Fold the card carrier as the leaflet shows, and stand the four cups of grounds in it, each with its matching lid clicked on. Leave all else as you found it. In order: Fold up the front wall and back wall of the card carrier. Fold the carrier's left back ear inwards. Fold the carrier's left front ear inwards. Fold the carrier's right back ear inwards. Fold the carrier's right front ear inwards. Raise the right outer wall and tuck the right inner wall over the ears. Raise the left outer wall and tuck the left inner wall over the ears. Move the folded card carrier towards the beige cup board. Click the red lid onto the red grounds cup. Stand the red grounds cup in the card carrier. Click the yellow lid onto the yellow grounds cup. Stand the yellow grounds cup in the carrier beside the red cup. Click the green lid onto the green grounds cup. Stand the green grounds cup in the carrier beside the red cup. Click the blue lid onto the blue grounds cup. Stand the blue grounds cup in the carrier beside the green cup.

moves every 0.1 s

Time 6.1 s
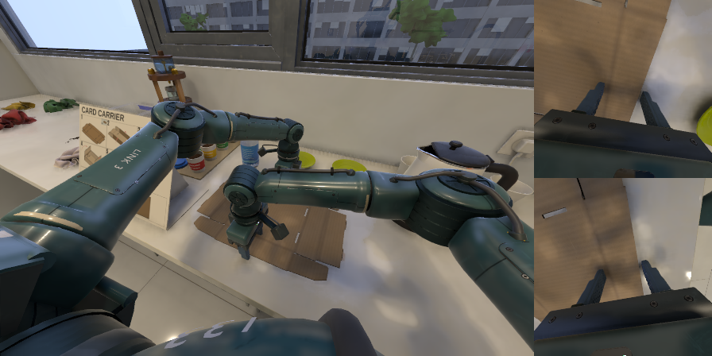C538 R492606318502600505460506408064e563542294 L517608372498600494540506592063e460532333 E520538

L500503500500500500500
hold
hold
R502503504 L498503497
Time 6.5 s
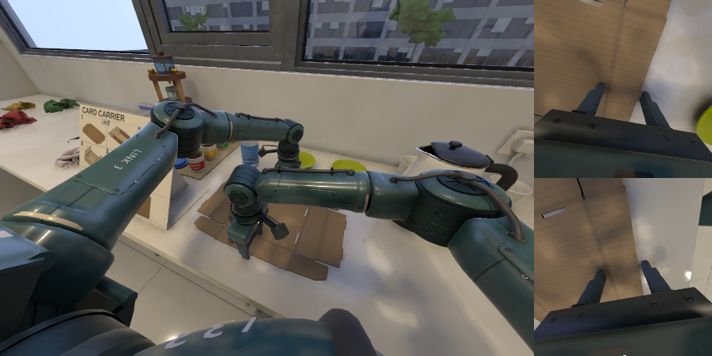C538 R492606318502600505460505408064e563542295 L517608373498600495540505592064e460532333 E520538

R503503508 L496504493
R504502510 L495504491
R505501510 L496504491
R504500509 L496503493498500501500
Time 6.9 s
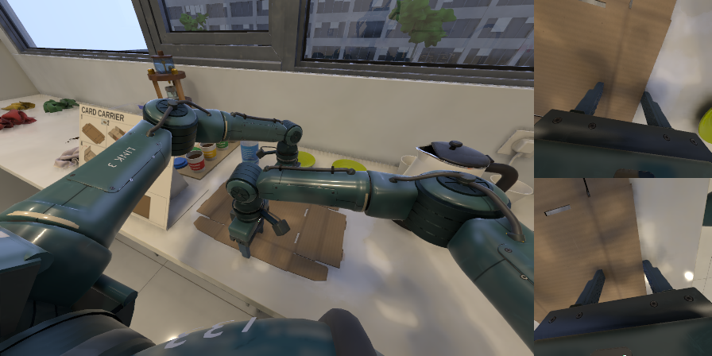C538 R493606319501600503461503408067e563542294 L516608371499600497540504592067e457530333 E520538

R505498507501501499500 L497502492499500501500
R509497504499501500500 L501501490501500500500
R514497501498501501500 L506500487503500499507
R518497499498501501506 L510501484502500499500
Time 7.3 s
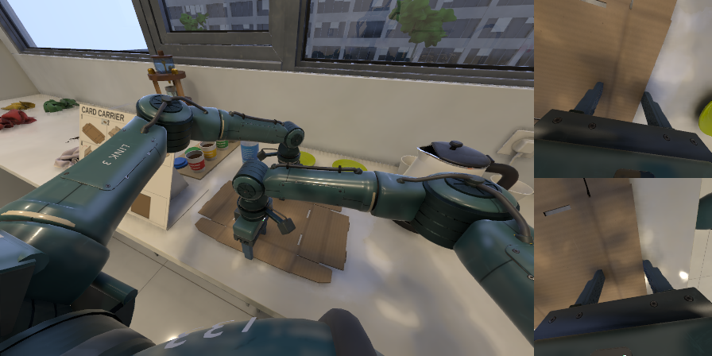C538 R495606318500600498461498408068e565543294 L518607369501600502539498592067e455529333 E520538

R520498497 L513502482500500500500
R522499495500501500500 L515502480500501500500
R523498494500501500500 L516502479500501500500
R524498494500501500500 L517502479e513497498
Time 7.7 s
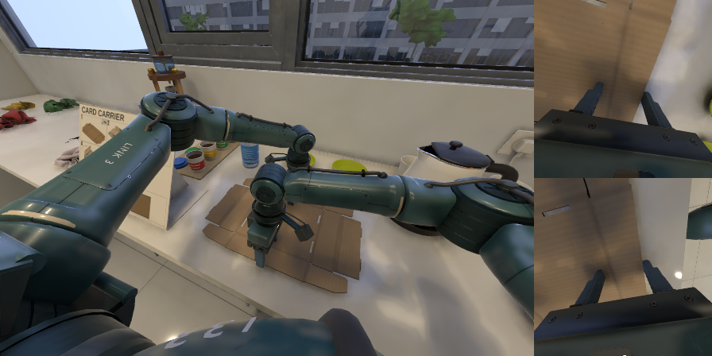C538 R502605313498600494461494408067e574544293 L525607364503600506539494592068e458528332 E520538

R523498495 L516503479499500501500e514497498
R522498495500501500500 L515502480500500500500e511496498
R521498496 L514503481500501500500
R519498498500501499500 L512503482500501500500
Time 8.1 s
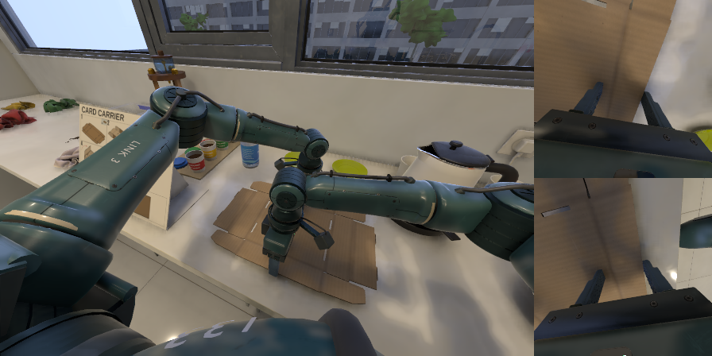C538 R509605307496600492461491408067e583544290 L533606359504600509539490592068e463525331 E520538

R516499499500501499500e514496495 L510503483
R511499503e509494497 L505503487499501501500
R507499506
R501500502500500500500
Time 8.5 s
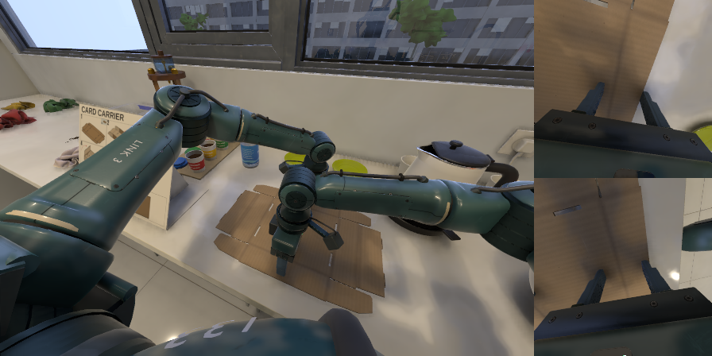C538 R514605307496600491460491409064e587542289 L535606355504600509540490591063e465525331 E520538

hold
R500499499501500500500
R497498495505499498500 L499502501497499501500
R495497491509499496500 L499502503494499502500
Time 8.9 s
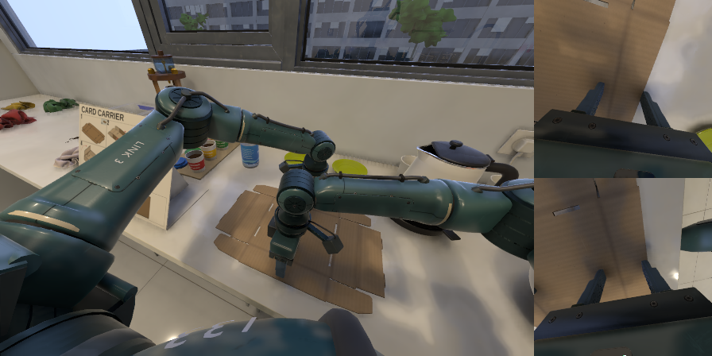C538 R513604306498600495460494408064e586542289 L535606355503600507540493592064e465525331 E520538

R494497489509500496500 L500502504494500503500
R495499490507500497500 L501501504494500503500
R498504495504500498500 L502501502495500502500
R500507499 L501501502496500501500
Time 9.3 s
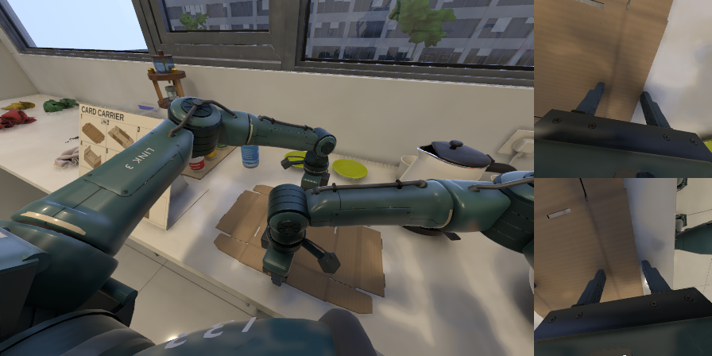C538 R511605302503600506461506408064e584539290 L536607356499600497539503592064e469529331 E520538

R500507501 L501502502497500501500
R500505502 L501503501498500501500
R502502504 L499502497
R503502507 L498502494
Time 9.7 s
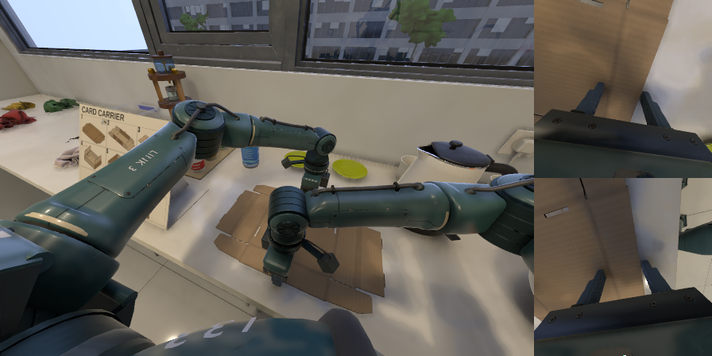C538 R512606303502600505461506408064e584540290 L536607356498600495539506592065e470531331 E520538

R504502508 L497500493
R503501507 L497498494
R504501508 L497496493
R504501509 L497496491
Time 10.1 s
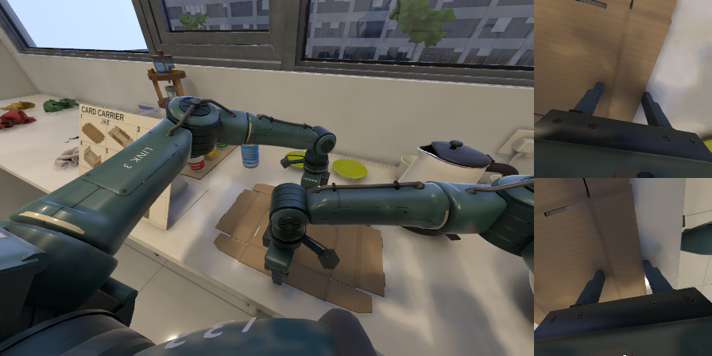C538 R512606304502600503461504408067e584541290 L535606355499600497539504592068e468529331 E520538

L497495491
R504501508503501499507 L496493490496500502505
R503501506 L496491490494500503500
R503501505 L496489489493501503500e503495499
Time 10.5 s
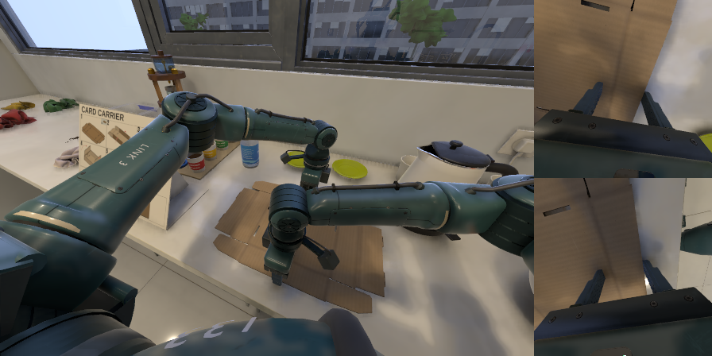C538 R512606304502600504461505408067e584541290 L535601355498600495539506592069e467527331 E520538

R503501504 L495490486493501503500e502493499
L494493483492500504500
L492496480492500504500
R504502508 L491499477492501504500
